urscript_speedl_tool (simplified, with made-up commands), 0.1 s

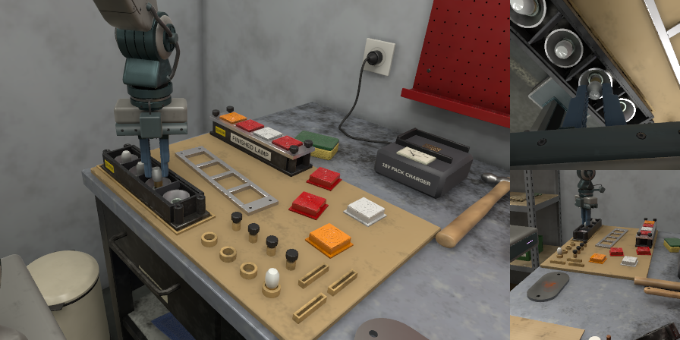R -154 344 623, 0 100 0, 99 0 16, 17. Base. Camera 415, 2 48 88, 100 -5 0

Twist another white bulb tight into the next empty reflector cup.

speedl(in_tool([0.004, 0.000, 0.024, 0.00, 0.00, 0.00]), a=5)
rq_move(225)
set_base([0.000, 0.000, 0.00])
